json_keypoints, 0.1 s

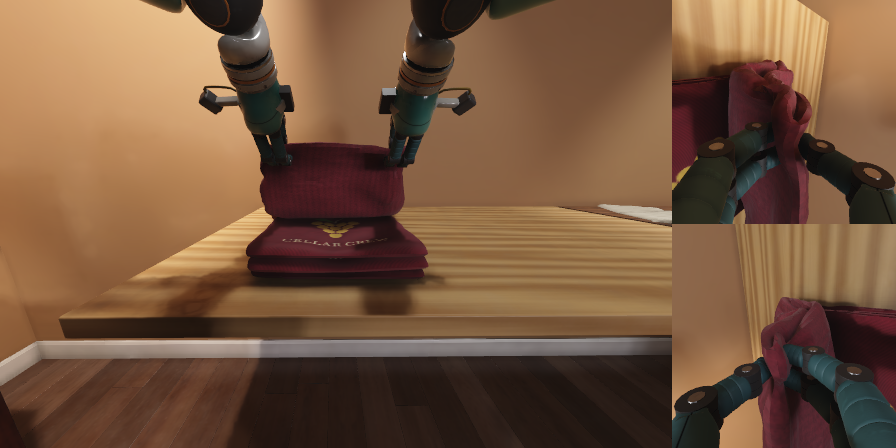R 631 -109 188, 81 -1 -59, -59 1 -81, 3, tips 0 -16 146, 12 5 146, -12 4 147. L 627 102 190, 81 -1 -58, 58 0 81, 3, tips 0 17 146, 12 -4 147, -12 -3 146. Base. Head 0 14. Camera 190 0 165, 97 0 -24, 0 -100 0
{"right": {"points": [534.2, -107.5, 258.6, 638.1, -109.0, 197.5, 624.7, -108.8, 179.0], "thumb": [0.0, -15.9, 146.1], "index": [11.5, 4.5, 146.1], "middle": [-11.5, 3.6, 147.0]}, "left": {"points": [529.5, 102.8, 260.1, 633.7, 101.9, 199.3, 620.2, 101.9, 180.6], "thumb": [0.0, 16.6, 146.0], "index": [11.5, -3.9, 146.8], "middle": [-11.5, -3.2, 146.0]}, "base": [0.0, 0.0, 0.000], "head": [0.001, 0.244]}

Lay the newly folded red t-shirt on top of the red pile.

{"right": {"points": [518.9, -107.1, 243.6, 621.9, -108.8, 181.3, 610.2, -108.6, 165.1], "thumb": [0.0, 14.2, 129.7], "index": [11.5, -15.7, 134.9], "middle": [-11.5, -18.8, 134.5]}, "left": {"points": [515.1, 103.1, 244.9, 618.3, 102.5, 182.8, 606.6, 102.4, 166.6], "thumb": [0.0, -13.1, 130.4], "index": [11.5, 18.4, 134.4], "middle": [-11.5, 16.8, 134.6]}, "head": [0.001, 0.241]}
